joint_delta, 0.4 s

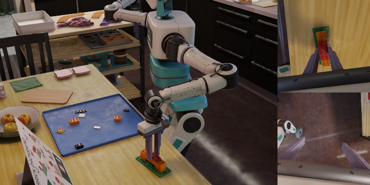R joints 96 18 77 108 -99 -99 -128, 169 -605 975, 0 0 -100, 0 -100 0, 128. L joints 94 122 -107 116 82 -79 -60, 195 558 818, 0 1 -100, 83 56 1, 31. Torso joints 329. Base. Camera 337 1656 1682, -7 -88 -46, -100 9 -2

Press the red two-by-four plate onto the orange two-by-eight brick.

R502501497499498498500500 L506505504504502487499515 T498 B500500500
